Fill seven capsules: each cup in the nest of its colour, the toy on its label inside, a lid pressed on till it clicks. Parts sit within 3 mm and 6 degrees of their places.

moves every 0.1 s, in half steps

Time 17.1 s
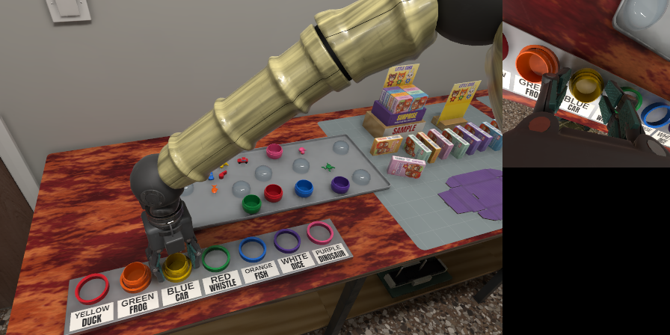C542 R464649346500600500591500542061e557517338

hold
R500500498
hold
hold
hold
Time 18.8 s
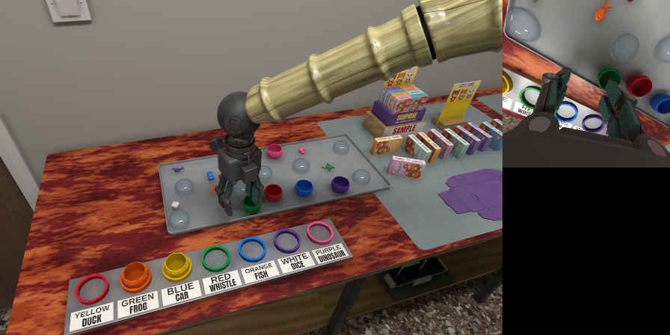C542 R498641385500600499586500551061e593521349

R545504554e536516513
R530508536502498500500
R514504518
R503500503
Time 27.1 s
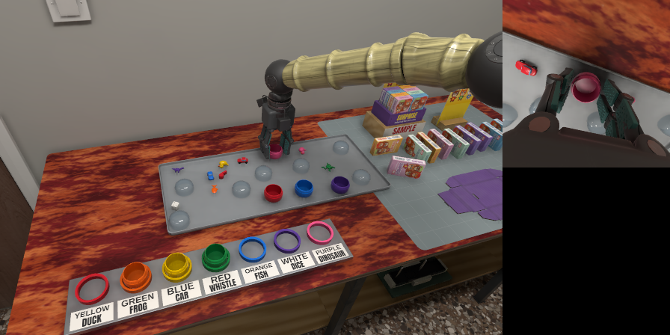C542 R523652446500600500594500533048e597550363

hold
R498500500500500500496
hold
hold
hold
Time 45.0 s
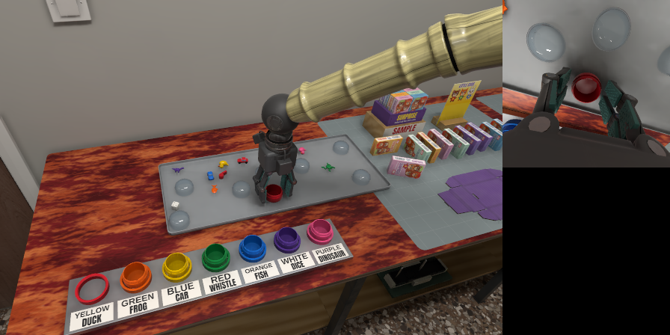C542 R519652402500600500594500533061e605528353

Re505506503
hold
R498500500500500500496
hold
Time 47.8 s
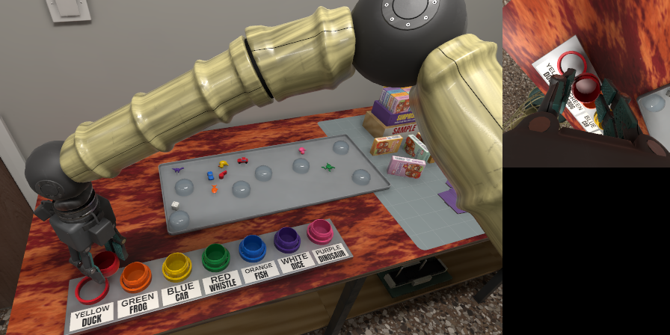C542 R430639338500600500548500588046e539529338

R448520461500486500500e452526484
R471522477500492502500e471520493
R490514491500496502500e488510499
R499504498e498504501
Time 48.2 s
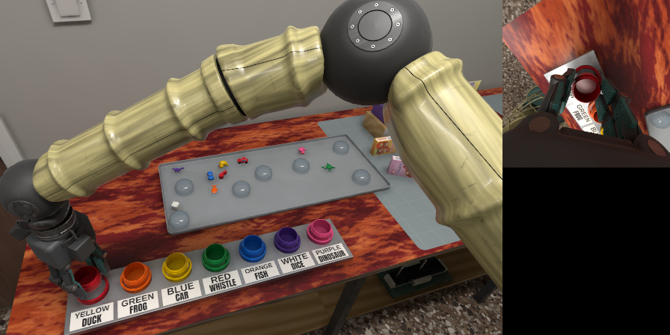C542 R424643334500600500543500590046e532534336

hold
hold
hold
hold
R500516502
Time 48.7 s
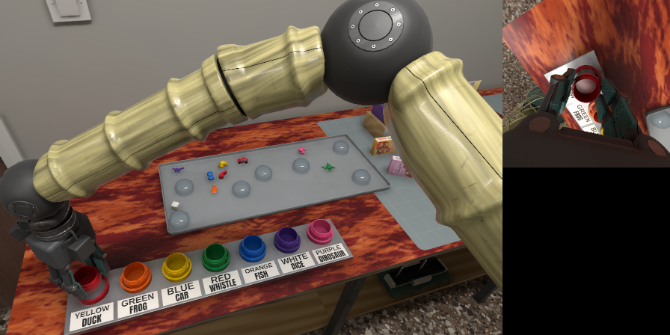C542 R424643334500600500543500590046e532534336

R500532502
R500534500
R502522500500500500514
R502510499
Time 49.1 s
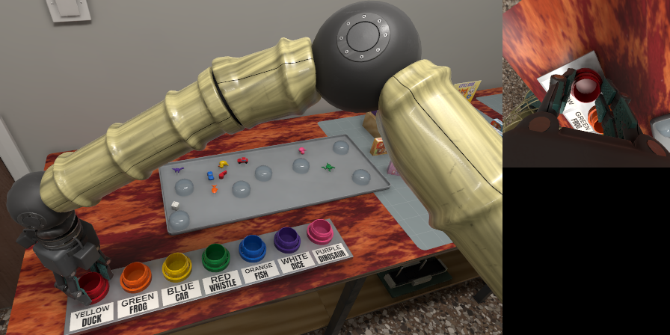C542 R424649334500600500543500590050e530537337

hold
hold
hold
hold
R503472513500498500480
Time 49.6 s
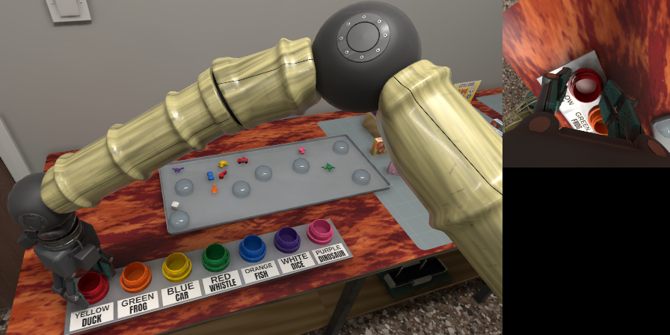C542 R424650334500600500543500590060e530537337

R508450529500492500500e526486510
R517456558500486500500e537500525
R528482591502484500500e541514535
R532502606502482499500e538524538
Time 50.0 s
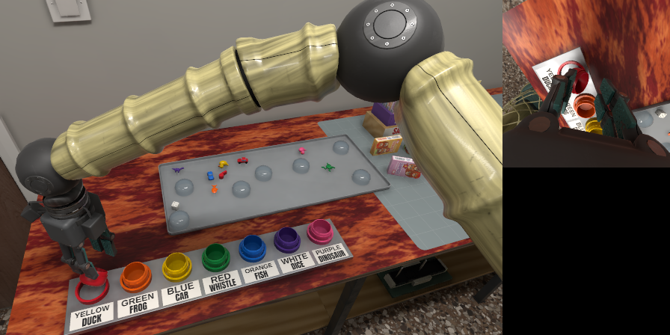C542 R427639345499600499534502594043e538536341

R532518606503480497500e531532534
R528518599504478499500e528530529
R530502600504480499500e530526528
R532496598502480499500e528526527
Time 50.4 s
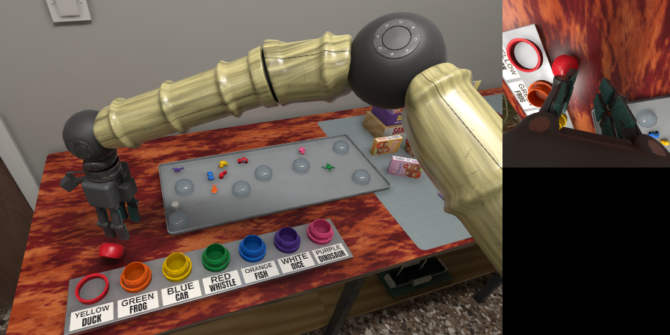C542 R434641367500600500520500598040e546543349

R530502600502480500500e526530527
R528502597502480500500e523530524
R531500594500480500500e520530521
R529498595500480500500e516534520
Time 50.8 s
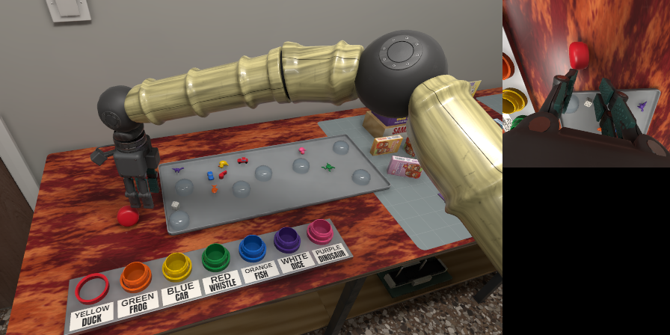C542 R441641389500600499504501600041e551550354

R528500597502480500500e512532517
R528500597502480500500e506534516
R529500593502482499500e503538513
R529502595502482500500
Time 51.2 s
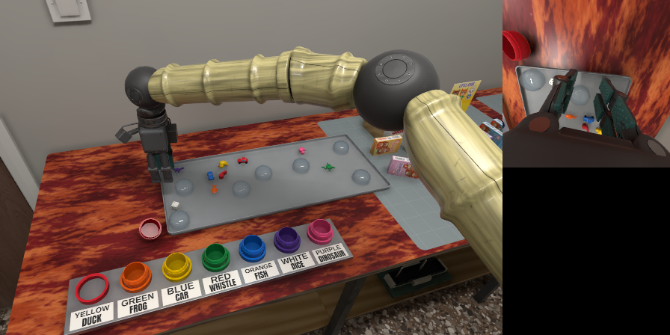C542 R448641410500600500489500599040e553558358

R528502591500482500500
R522502571500484500500
R513504548502490499500
R505502524502496499500
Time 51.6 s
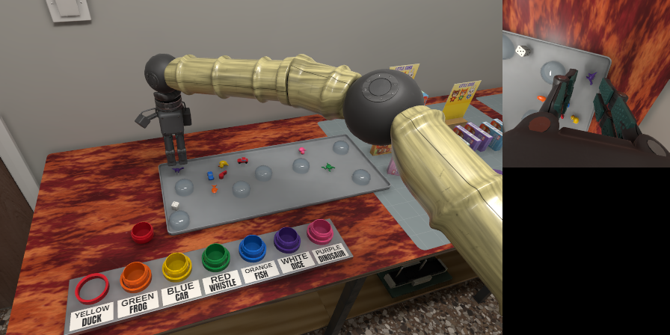C542 R453642426500600499478501597040e551565359

R501502504502498500500
hold
hold
R491496467500504500525
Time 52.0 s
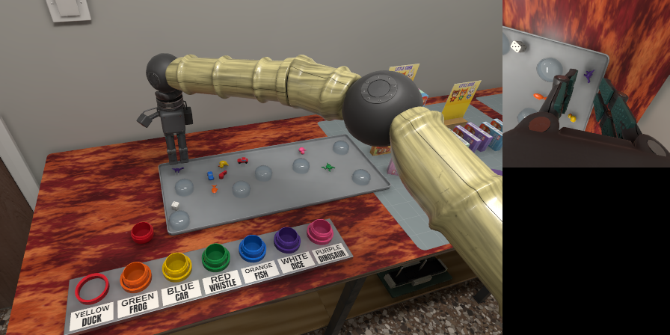C542 R454642427500600500477500597040e551565359

R483494432500506500500e518468500
R480492411500506500500e521460497
R482496403500508500500e518456494
R481500399500508500500e510460492
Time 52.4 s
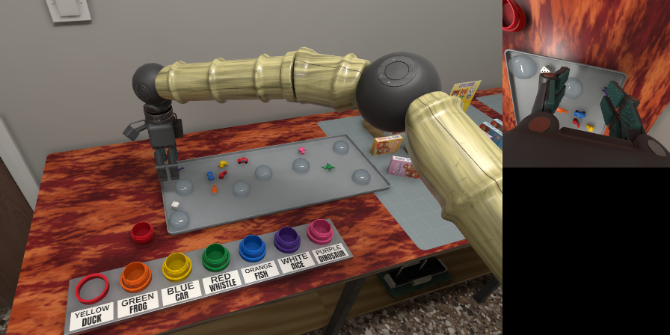C542 R449641409500600501482499598065e555557358

R479500398500508500500e505462489
R477498398498508500500e497466487
R477500398498508500500e493470486
R479502400498508500500e487472485
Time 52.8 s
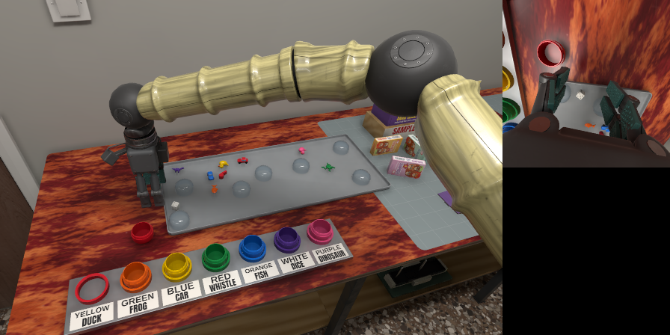C542 R444641387500600501488499599065e555549355

R480504405498508500500e485476484
R485508426498506500500
R489514450498504500500
R495510476
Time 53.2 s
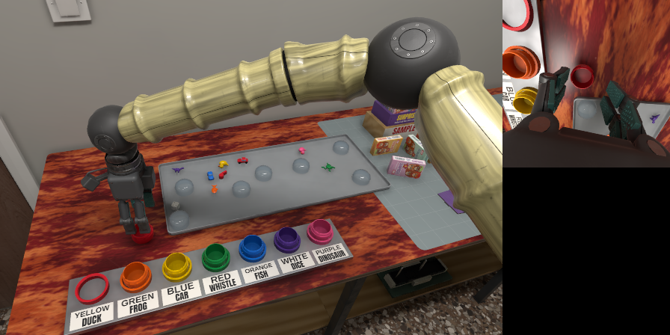C542 R441643371500600500493500600065e552545352

hold
hold
R500500500
R498504500
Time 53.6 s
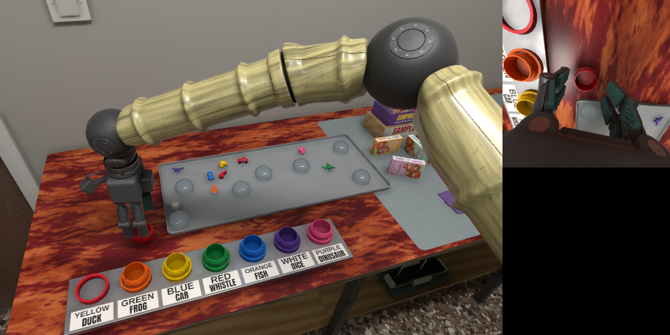C542 R441644370500600500493500600065e551545352

R499524498
R500544498
R500546498
R500530500e499518506
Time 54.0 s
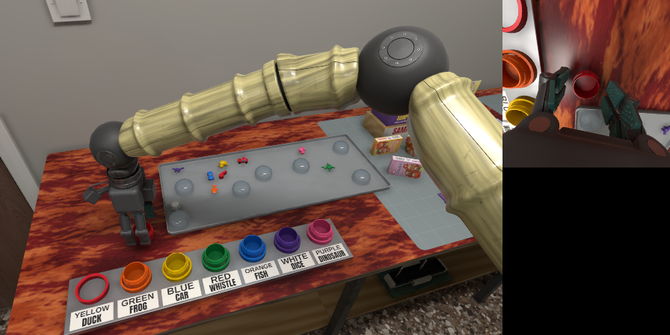C542 R440651370500600500493500600066e550548353

R500512500
hold
R500500498500500500479
hold
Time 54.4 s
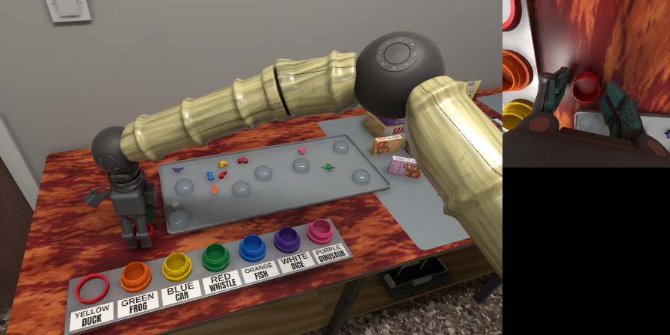C542 R440653370500600500493500600065e550549353

R500500500
hold
hold
hold
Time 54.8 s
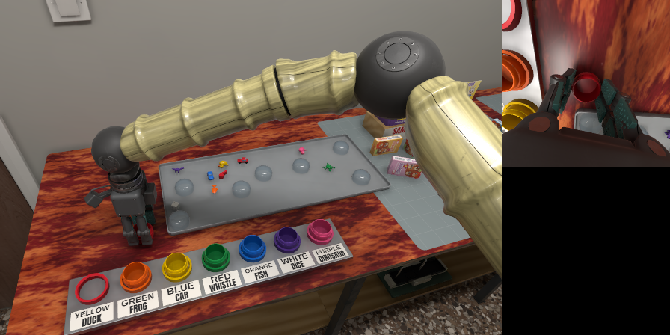C542 R440653370500600500493500600047e550549353

R497464495502500500497
R493430486
R480426454500498500500e496460481
R467450424e480474479
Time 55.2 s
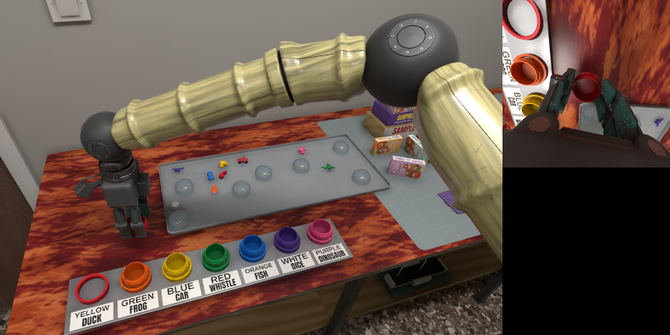C542 R439642365500600500492500600046e550542351

R456476407500498500500
R456492401500498500500
R458502401500498500500
R460510408e455498473
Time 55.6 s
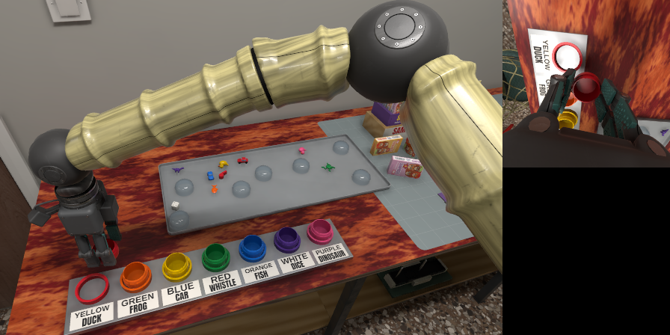C542 R429639344500600501491499600046e540537343

R471520433498498500500e465510483
R482524463e477512492
R494516484
hold
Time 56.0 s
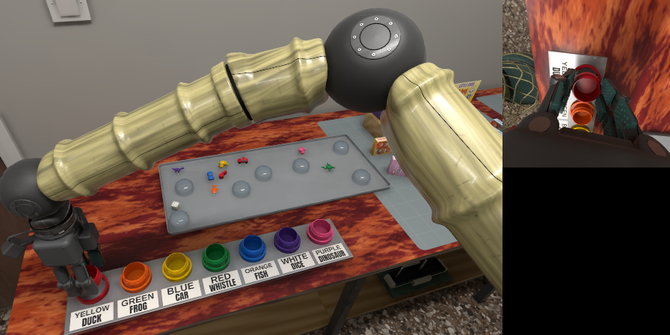C542 R424643334500600500490500599046e534539341

hold
hold
R500518500
R500534500
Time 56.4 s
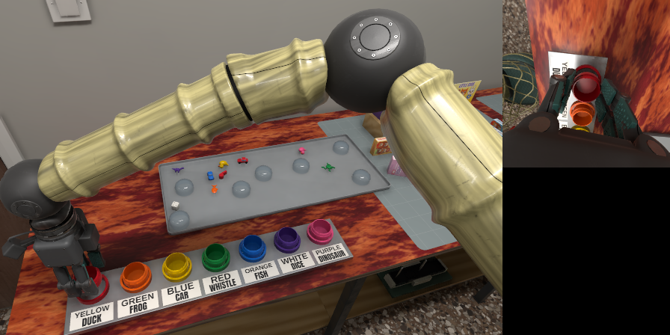C542 R424644334500600500490500599046e534540341

R500534500
R500522500500500500514
hold
hold
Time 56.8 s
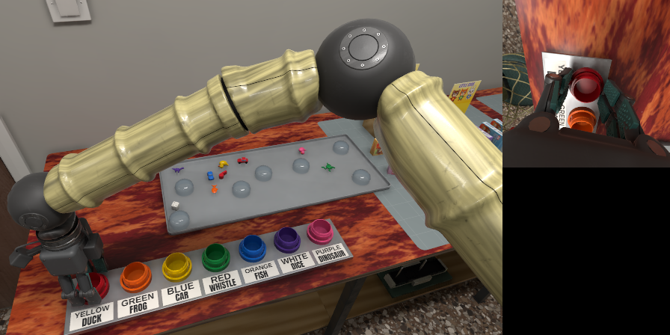C542 R424650334500600500490500599060e533542341

hold
hold
hold
R504474511
R509450529e527482507
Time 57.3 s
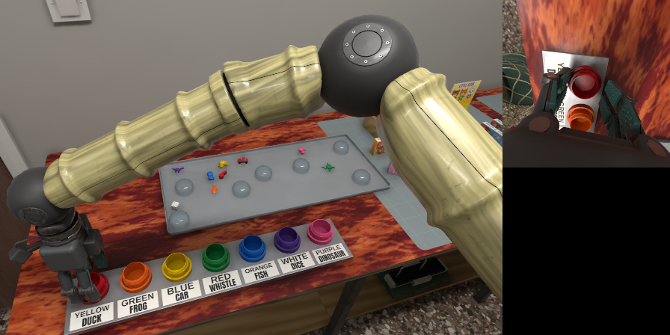C542 R424646336500600500490500599061e533541341

R519456558e537494519
R527478585500498500482e539508528
R528494597e538514530
R531498596500498500500e536518529
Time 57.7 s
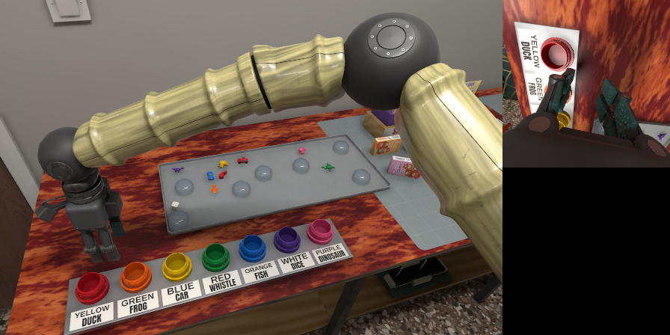C542 R431641354500600500489500599043e542542346

R531500596502496500500e533520526
R530500596e529520523
R530500596500498500500e527522523
R530500598500498500500e523524522
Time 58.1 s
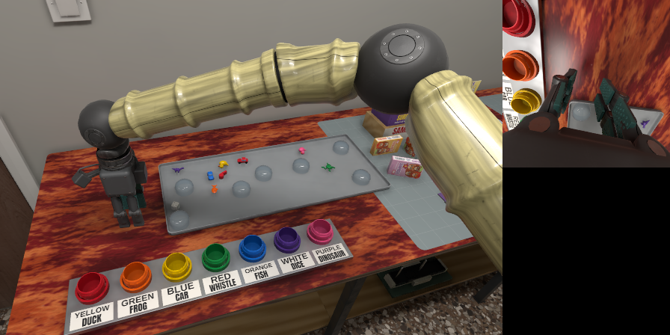C542 R438641376500600500486500599043e549546352

R530500598e520526519
R529498595502498500500e516526518
R530500598e515526516
R530500598502498500500e509528514
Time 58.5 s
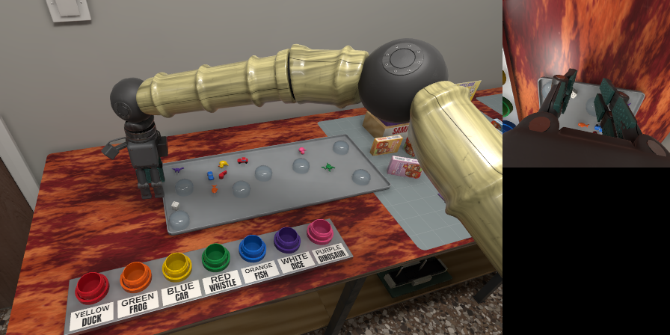C542 R445641397500600500485500599043e553552356

R529500595e505530514
R529500595500498498500e500534510
R529500595
R528504589502498500500
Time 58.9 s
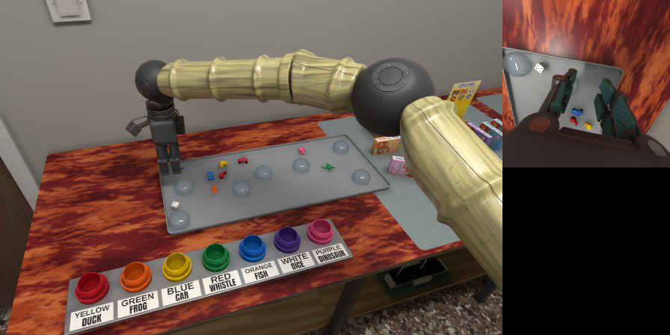C542 R451641418500600499484501599043e553560359

R522502571502498500500
R515504549
R505502524
hold
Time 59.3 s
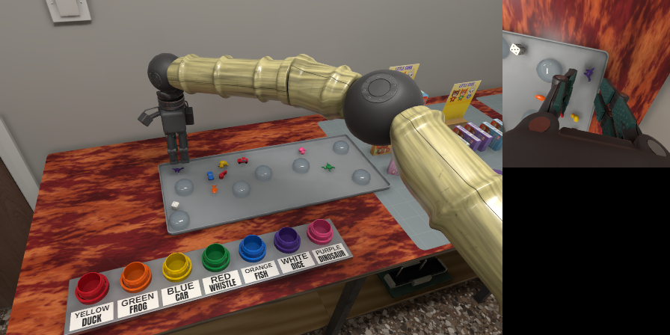C542 R455642427500600500483500599043e551565359

hold
hold
hold
R498524500500500500485
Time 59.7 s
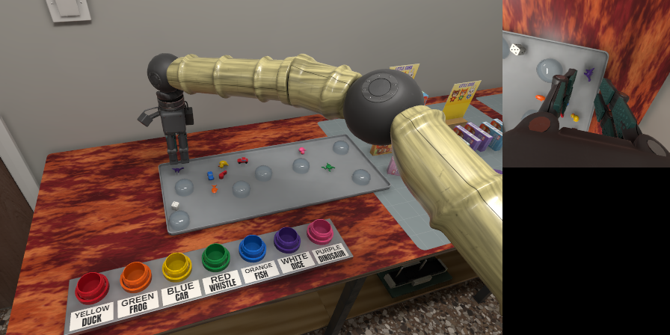C542 R454642427500600500483500599043e551565359

R498548500
R498556500e501534506
R500544500
R502532499
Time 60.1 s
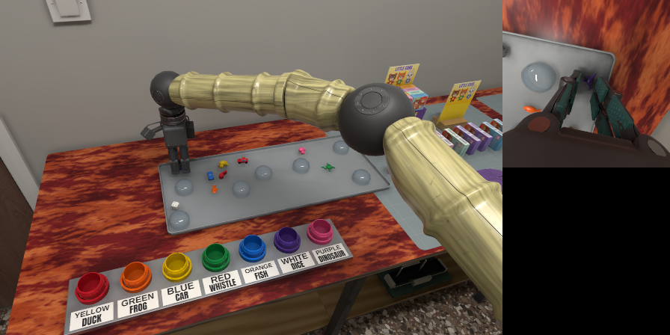C542 R454653427500600500483500599028e551571360

R500518498
R498508500
hold
hold
R500502500500500500472
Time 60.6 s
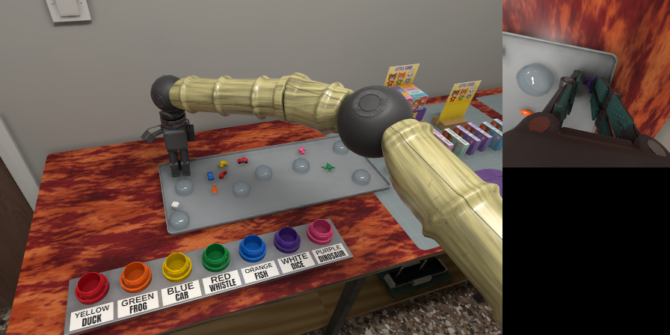C542 R454655427500600500483500599028e550572360

hold
hold
hold
hold
hold
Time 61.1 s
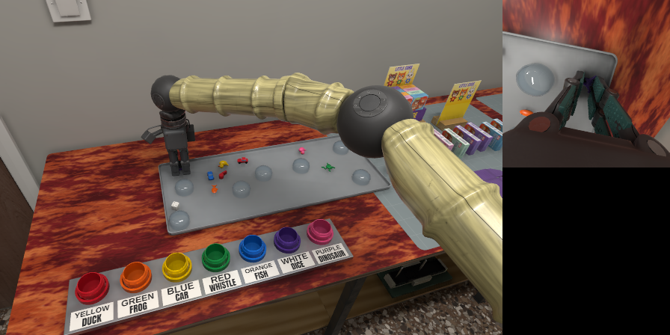C542 R454655427500600500483500599018e550572360

R503466497500502500500
R510434492500504500500
R539430476500508500500
R570456457500512500500e595430515
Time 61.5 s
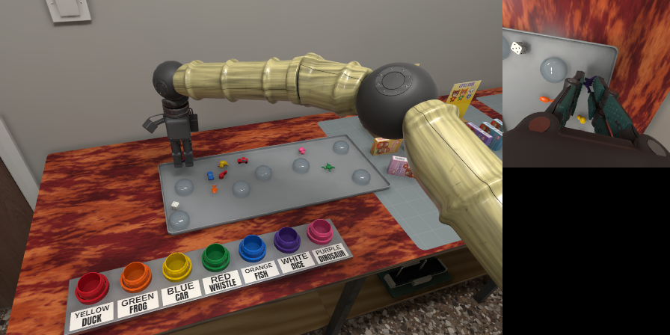C542 R460644423500600501488499599018e556563360

R589478447500516500500e613436517
R594490444498516500500
R594496442496516499500
R592500442496516499500
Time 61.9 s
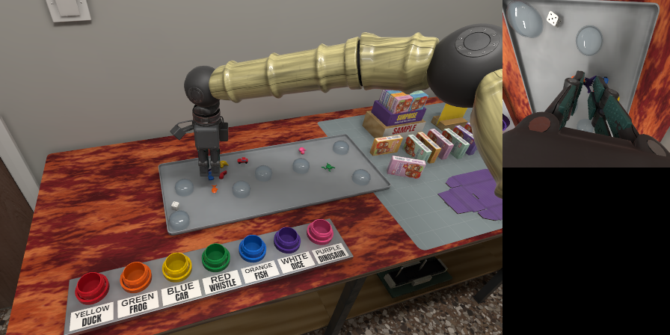C542 R480642411500600501500499600018e580549362

R594502442498516500500e596460494
R592500442498516500500e596466492
R592498442498516500500e592466487
R592498442498516500500e591466483
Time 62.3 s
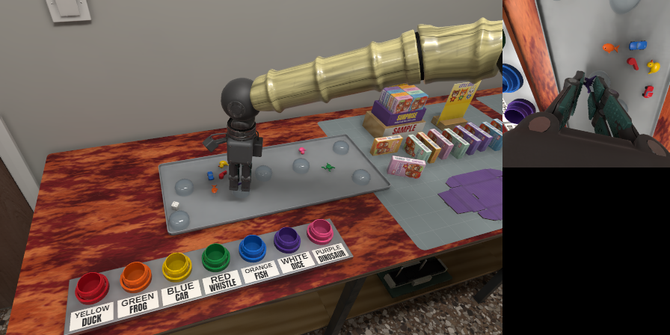C542 R500642398499600501512499599018e601540359

R594500442499516498500e589470480
R592500442499516498500e586472477
R592500442499516498500e586476475
R592500442498516500500
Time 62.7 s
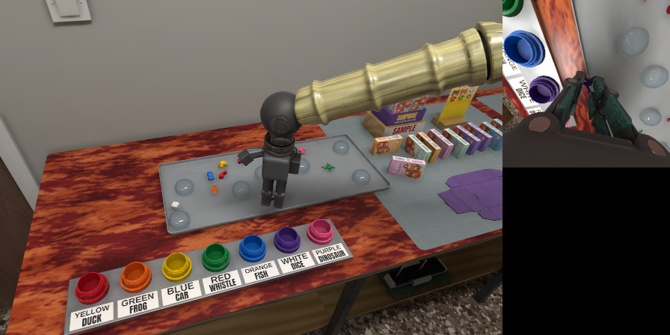C542 R520642385500600501524499597018e621533354

R594500442498516500500
R592500444498514500500e586486467
R588502443499514498500e586492467
R582506448499514498500e578496467
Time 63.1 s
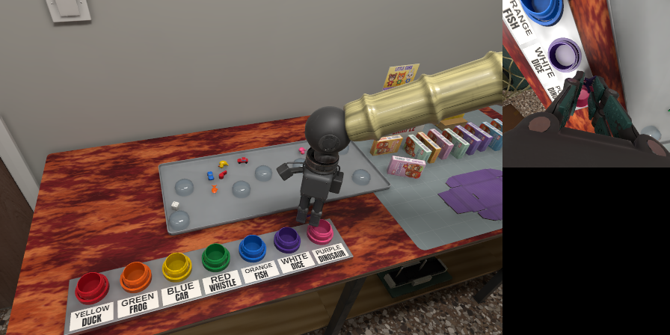C542 R539642372499600501534500594018e640530346

R560514463499512498500e555502478
R534518477
R514514491
R502504499500502500500
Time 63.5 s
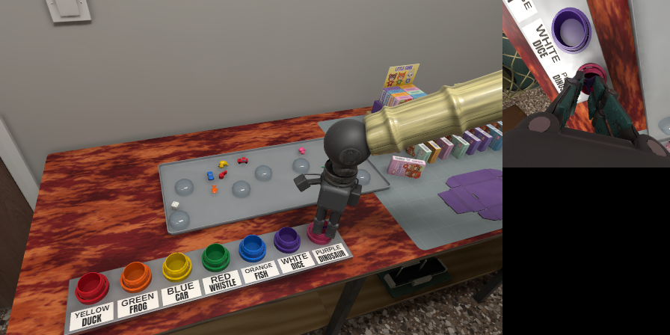C542 R546645368500600500538500593018e648531343

hold
hold
R500500502500500500510
hold
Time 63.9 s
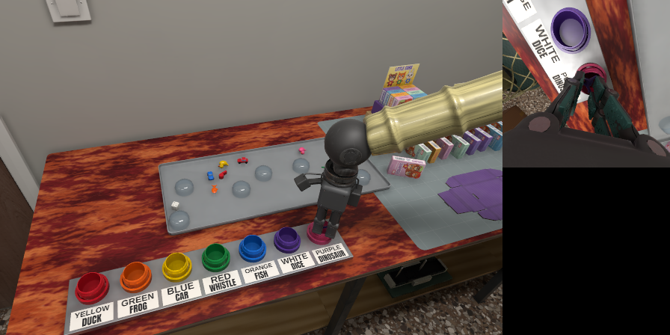C542 R546645368500600500539500592022e648531343

hold
hold
R499500498500500500504
hold
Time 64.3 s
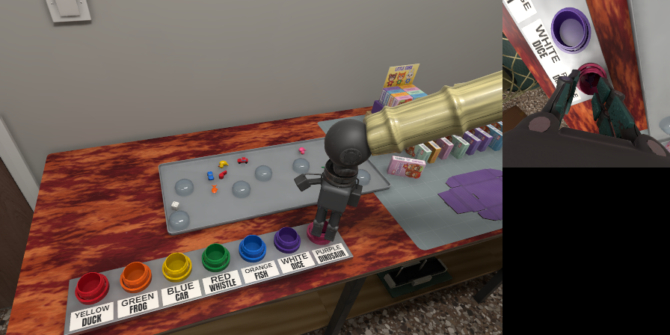C542 R546645368500600500539500592033e648531343

hold
hold
R506486528500504500522
R513474557500510500500
R518480578500514500500e510508500
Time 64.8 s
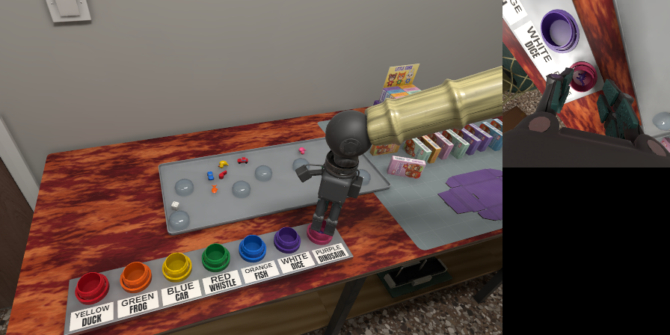C542 R547643374500600500542500591055e649530342

R521492591500516500500e506518508
R524498598500516498500e499518512
R524500598502516499500e493516513
R522500598502516500500e490516514
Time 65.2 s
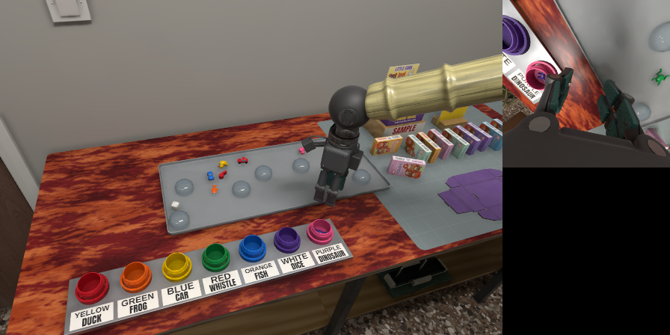C542 R553642395500600500553500585055e650534345

R522500598502516500500e486518515
R522500598502514499500e484518517
R522500598502516499500e479520520
R522500596500516500500e476520521
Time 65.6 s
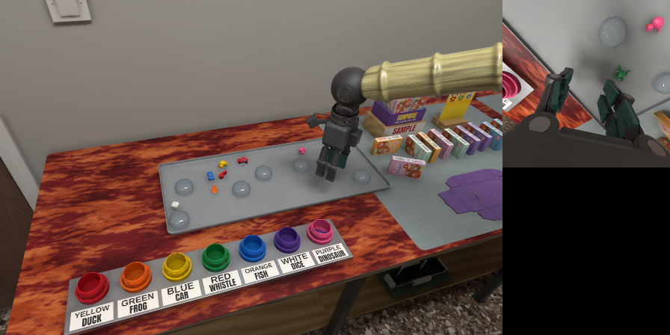C542 R558641416500600500563500578055e646539349

R521502591502514500500e474520521
R516504572502512499500e477518517
R509506547502508499500
R503502523
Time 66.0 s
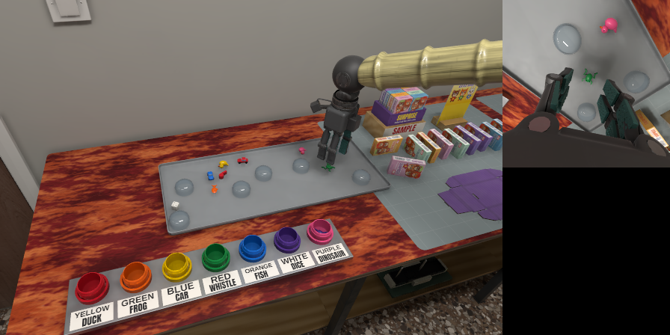C542 R562642432500600499569501572055e641543353

R501500506
hold
hold
R498522500500512500488
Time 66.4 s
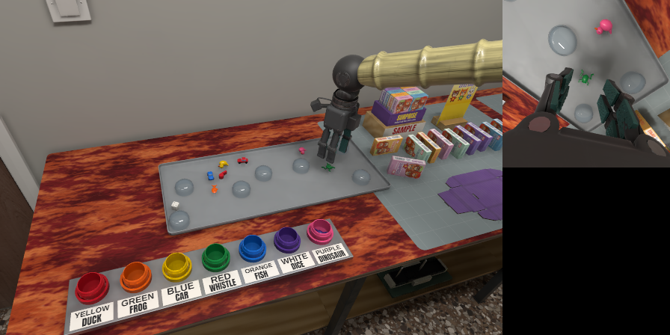C542 R563643433500600500569500572055e641543353

R499542498500522500500
R499550498500516500500
R500542500
R500532500e498518508
